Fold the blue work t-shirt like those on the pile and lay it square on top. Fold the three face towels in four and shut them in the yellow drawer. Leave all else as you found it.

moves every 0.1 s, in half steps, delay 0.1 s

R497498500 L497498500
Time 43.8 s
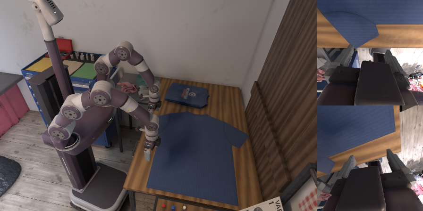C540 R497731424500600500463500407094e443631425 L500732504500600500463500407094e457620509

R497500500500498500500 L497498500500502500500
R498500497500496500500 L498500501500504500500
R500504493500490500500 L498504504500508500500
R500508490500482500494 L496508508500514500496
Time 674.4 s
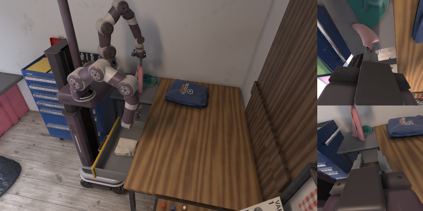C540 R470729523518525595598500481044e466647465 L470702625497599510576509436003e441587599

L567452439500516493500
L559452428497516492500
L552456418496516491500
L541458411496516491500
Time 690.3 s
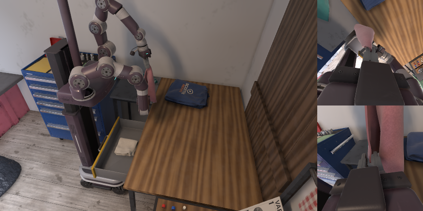C540 R478726559491512599600500509021e471652499 L487676566521598496548487413003e422575578

hold
R499500498499500498479
hold
R497498500500500500500
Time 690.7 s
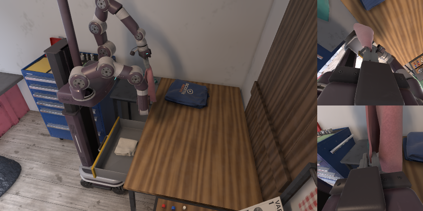C540 R478726559491512599600500509003e471652499 L487676566521598496548487413003e422575578

hold
hold
hold
hold
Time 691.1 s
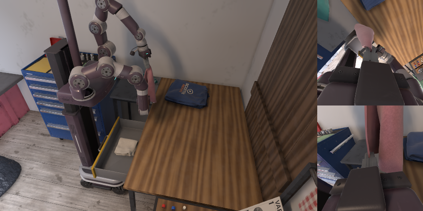C540 R478726559491512599600500509003e471652499 L487676566521598496548487413003e422575578

hold
hold
R499498498 L499498498498498501500
L499498498498494501500
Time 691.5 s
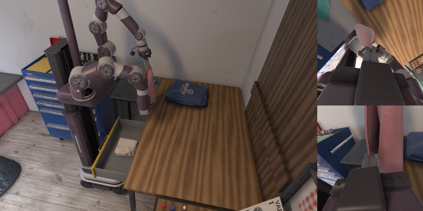C540 R478726559491512599600500509003e471652499 L487676566520598496548486413003e422575578

R501500494499500498500 L499500496497488502500e510496500
R501500492499502498500 L499500496494482505500
R501500492498502497500 L501500494489476505500
R500500490496502498500 L502502493488472507500
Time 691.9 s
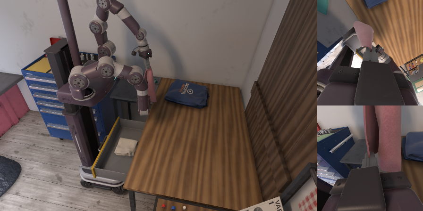C540 R478726558492513599600499508003e471652498 L487676565518598494557485420003e424575578

R501498487496502498500 L502502493488470507500
R502498486496502498500 L502502493488468507500
R502500486496504498500 L501502492488468507500
R503500483495504496500 L501502492487468509500
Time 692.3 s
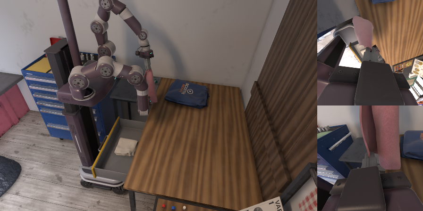C540 R479726555494516599600498506003e471650496 L488677564515598488576481437003e427575578

R503498483494504495500 L502502493487468509500
R503498483494504495500 L504502495489468508500
R501498482494504495500 L502502493489468508500
R500498480494504495500 L502502493490468510500
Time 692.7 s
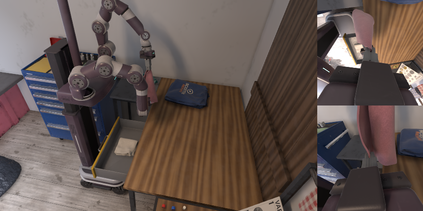C540 R480726551498521598600494503003e471647494 L489678562511598482590482460003e430576578

R500498480492504496500 L502502493490468510500
R500498480492506496500 L501502492490468510500
R500498480494506495500 L502502493490468510500
R499498478492504493500 L502502493490468510500
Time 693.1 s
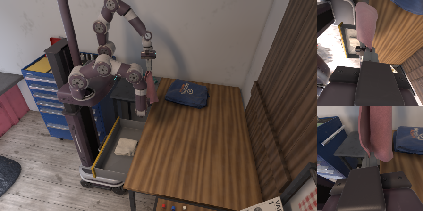C540 R481726547503526596600491499003e471644491 L491679561508597477598488484003e433577578

R502496476491506494500 L502502493490468510500
R500496476491506494500 L502502493490470510500
R500494476492506493500 L502502493490468510500
R502494476491506494500 L501502494490468510500
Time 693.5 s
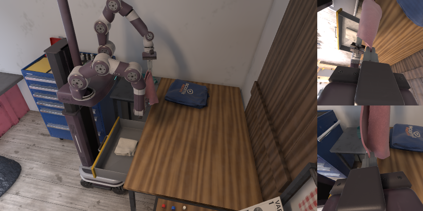C540 R481726542508532594599486496003e470640487 L492679559507595471599496509003e436577578

R501494474491506494500 L501502494491468511500
R501494474491506494500 L502502493491468511500
R501494474490506493500 L504502492489468513500
R500492473490506493500 L502502493489470513500
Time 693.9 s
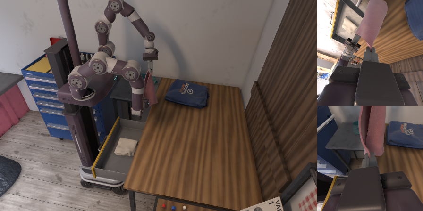C540 R482725536514538591598481492003e468635483 L493680558506594465594506533003e439578579

R500490470490508493500 L502502493491470511500
R500490470490508493500 L502502493491468511500
R500490470490506493500 L502502493491468511500
R500490473490506493500 L502502493491468511500
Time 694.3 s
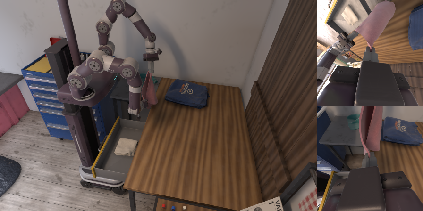C540 R483723529522544587596475488003e466630479 L494681557506591460582518554003e441579580

R502488472490508493500 L502502493489468513500
R500486470490508493500 L501502494489470513500
R500486470489508491500 L502502496491470511500
R500484470489508491500 L502502493492468513500
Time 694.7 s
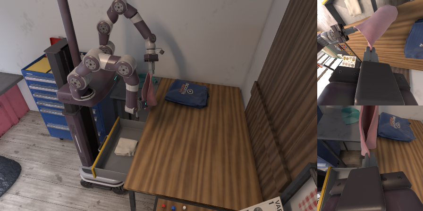C540 R483721523529549582594468485003e463624476 L495682555508589454565530570003e443580580

R502482469488508494500 L502502493491468514500
R502482469488508494500 L502502493489470513500
R502482472489508491500 L502502493489470513500
R502480472487508489500 L501502494491468514500
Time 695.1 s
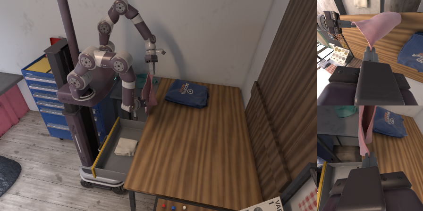C540 R484717516537554575591462483003e459618473 L496683554510586450543541580003e445581581

R502480472487508492500 L502502496491470514500
R503480470487508492500 L504502495491470514500
R504478472489508491500 L502502493491470514500
R503476473489508491500 L502502493491470514500
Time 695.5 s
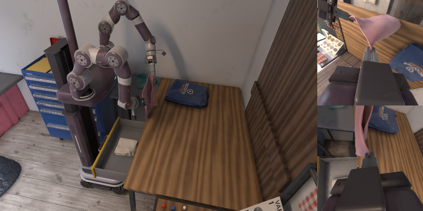C540 R485713509546559567587454481003e454611472 L497684552513583446518551584003e447581581

R503476473486510491500 L502502493489470513500
R504476475486510491500 L502502493489470513500
R502476476487510489500 L502500496491470514500
R502476476487510489500 L502500496491470514500
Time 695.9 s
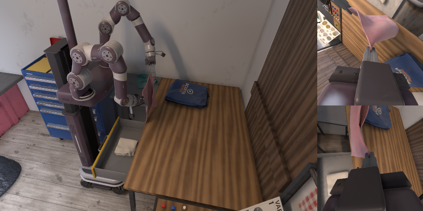C540 R486707503554561557582446480003e448604472 L499685551517581443493559581003e448582582

R505476476486510491500 L502502493491470514500
R505474476486508491500 L502502493489470515500
R505474479486508491500 L502502493489470515500
R505474479486510491500 L502502493491470514500
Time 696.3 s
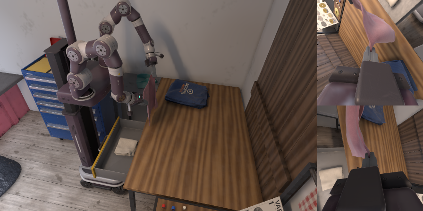C540 R487702498563562547576438481003e442599473 L500685550521578441468562571003e449583582

R505474479486510491500 L502502493489470513500
R503476480486510491500 L501502494488470514500
R504476482485512489500 L502502496489470515500
R505476484485510489500 L504502495489470515500
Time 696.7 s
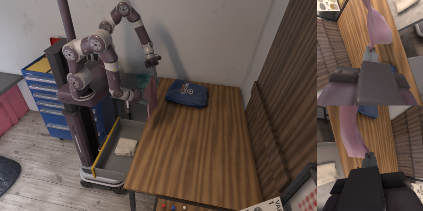C540 R489697493570562535570431482003e436594476 L501686548526576440446563556003e450583581

R505476484485510489500 L504502495488470514500
R504476482485512489500 L502502493488470514500
R505476484485512489500 L502502493489470515500
R504478485485510489500 L501502494491472514500
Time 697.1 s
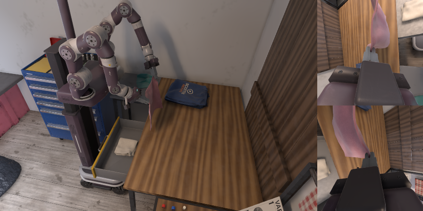C540 R490692490577559522563424485003e430591480 L502687547531573440428560535003e451584581

R503482488489508491500 L501500494491476511500
R503484490490506493500 L500500497491480509500
R502488493494506495500 L500500497495488506500
R500494497496504495500 L499500498497492502500
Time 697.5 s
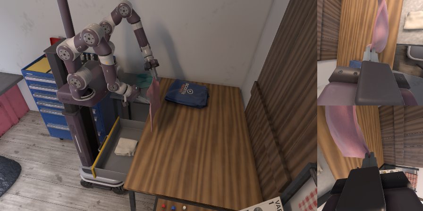C540 R491689487582556512557419489003e426589482 L503688546535572441419555519003e451584580

R499496498 L498498501498496501500
L497498500
hold
Re516494501 Le508496501
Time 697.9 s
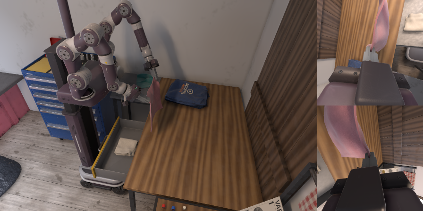C540 R492688487583555511556418489003e426589483 L503688546536572441418554516003e451584580

Re516494501 L498498501
hold
hold
hold
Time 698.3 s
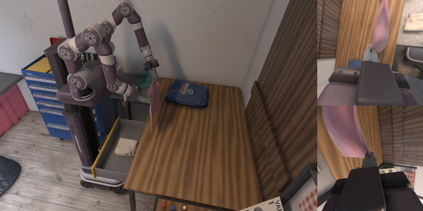C540 R492688487583555511556418489003e427589483 L503688546536572441418554516003e452584580

hold
R498498501
hold
R498498501
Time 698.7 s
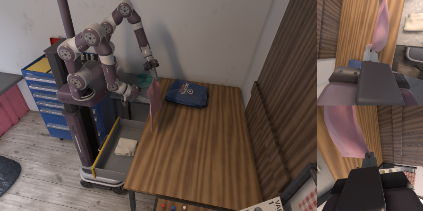C540 R492688487583555511556418489003e427589483 L503688546536572441418554516003e452584580

hold
hold
hold
hold
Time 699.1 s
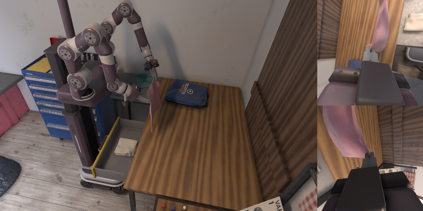C540 R492688487583555511556418489003e427589483 L503688546536572441418554516003e452584580

hold
hold
hold
hold
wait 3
